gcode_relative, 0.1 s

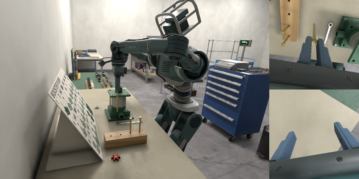R 316 -515 254, 35 -36 -87, -71 -71 0, 79. L 461 174 264, 1 1 -100, -7 -100 -1, 12. Base. Camera 638 1021 523, -29 -91 -29, -95 29 4

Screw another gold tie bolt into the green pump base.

T2 G91 G1 X-0.6 Y-20.7 Z7.3 A0.1 B0.0 C5.0 S0.0
